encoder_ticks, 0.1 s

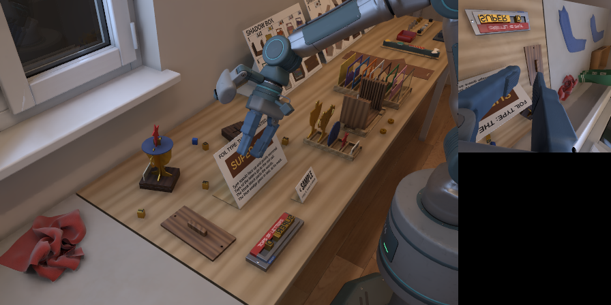R joints 7 16 109 46 51 17, 580 73 199, 28 53 -80, 72 44 54, 28. Torso joints 34. Base. Camera 472 854 785, 15 -79 -60, -98 -18 -1
2127,2230,3285,2576,2624,2243,28,34,0,0,2048

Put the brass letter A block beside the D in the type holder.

2172,2264,3207,2551,2681,2049,28,34,0,0,2048
